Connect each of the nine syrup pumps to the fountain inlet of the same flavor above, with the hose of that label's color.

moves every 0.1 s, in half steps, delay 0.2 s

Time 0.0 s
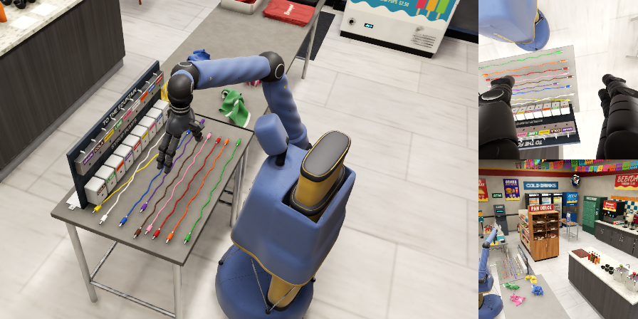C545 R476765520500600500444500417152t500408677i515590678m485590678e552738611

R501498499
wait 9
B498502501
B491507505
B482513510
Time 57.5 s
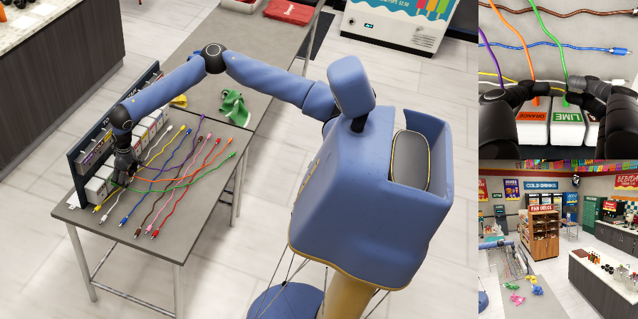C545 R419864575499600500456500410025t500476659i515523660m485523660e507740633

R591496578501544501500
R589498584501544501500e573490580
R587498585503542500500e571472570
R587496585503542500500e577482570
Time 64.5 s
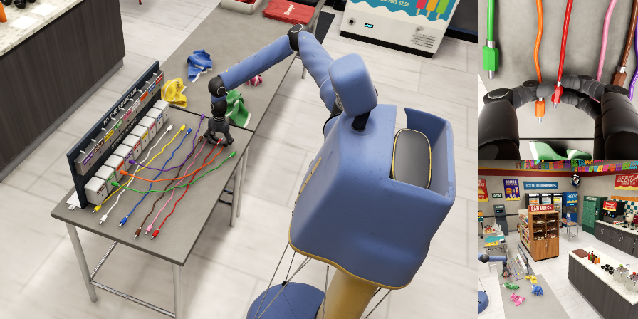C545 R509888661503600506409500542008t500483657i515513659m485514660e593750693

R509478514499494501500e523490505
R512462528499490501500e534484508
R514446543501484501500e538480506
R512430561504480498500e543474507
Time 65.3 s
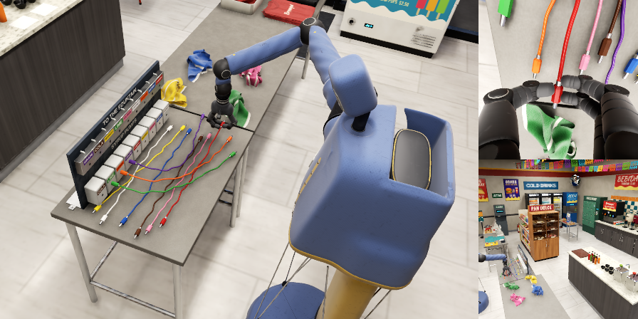C545 R512868681501599511402499521008t500483657i515513659m485514660e607741696

R481382617523468497500e514468500
R471380615524470498500e503466497
R464376611524472498500e496464496
R462366602525474499500e498464496
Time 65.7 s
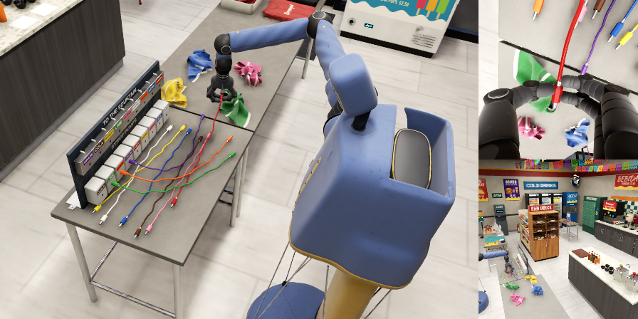C545 R507843707499597523400499498008t500483657i515513659m485514660e612733696

R464358587526474502500e501464496
R469354565527474503500e510464495
R473352546526476505500e514458494
R479360525523478505500e515452492
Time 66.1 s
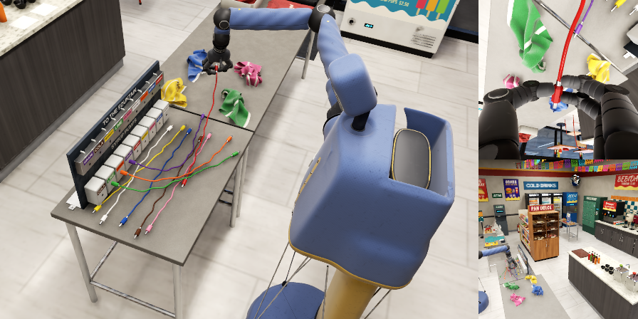C545 R500814727491592538403500478008t500483657i515513659m485514660e614725695

R483372506520480505500e520450491
R487378493517482505500e522452491
R491380483516484507500e524452489
R495382476516484507500e525454488
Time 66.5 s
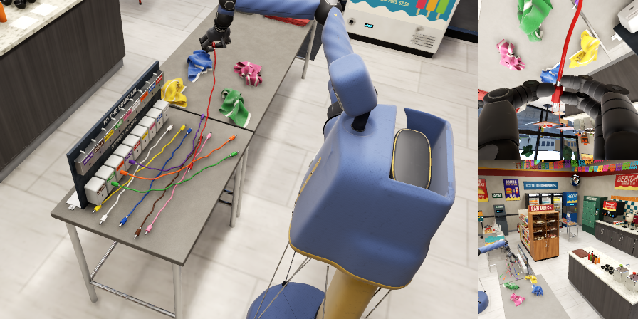C545 R495786730480585549407500463008t500483657i515513659m485514660e619714693

R496382469514484505500e526454487
R495378459513484507500e525450485
R494376448513484507500e525446482
R491374431513482507500e521442478
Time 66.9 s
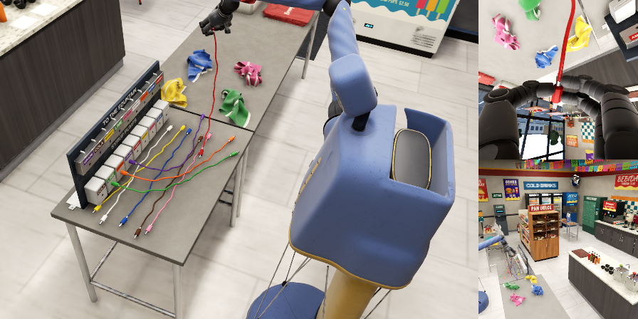C545 R494761725470578554413500452008t500483657i515513659m485514660e625703690

R488372414513482507500e516436474
R481378394512484508500e509430470
R477396379509484505500e496428466
R469420366506486503500e481426462
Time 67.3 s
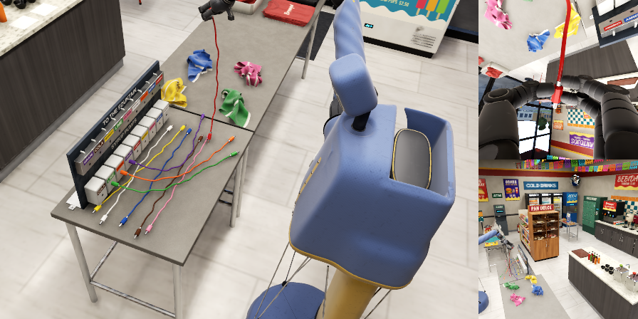C545 R490734707458571557420500441008t500483657i515513659m485514660e628688684

R463440355503488503500e465424459
R457458344499492501500e448422453
R454474336497492500500e433420445
R451488330497494497500e422422437
